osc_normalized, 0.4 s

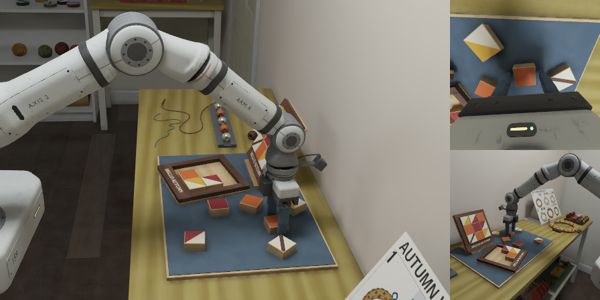R 707 143 38, 0 0 -100, 24 -97 0, 60. Base. Camera 533 -905 780, 4 88 -47, 100 -2 4

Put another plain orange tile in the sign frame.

[0.000, 0.000, 0.000, 0.000, 0.000, 0.000, 0.33, 0.000, 0.000, 0.000]
